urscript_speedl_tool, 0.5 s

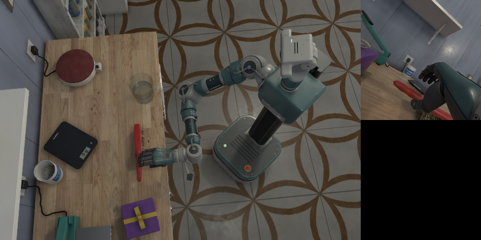R -162 1378 302, -75 65 -11, -65 -76 -5, 54, tips 15 13 124, 21 81 125, 4 81 125, -12 82 122, -28 84 109. Camera 2388, -1 94 35, 100 1 0

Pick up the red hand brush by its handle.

speedl(in_tool([0.001, -0.004, 0.104, 0.00, 0.00, 0.00]), a=5)
rq_move(130)
set_thumb([0.000, 0.015, 0.000])
set_index([0.000, -0.007, -0.001])
set_middle([0.000, -0.004, 0.000])
set_ring([0.000, -0.006, 0.000])
set_little([0.000, -0.006, 0.000])
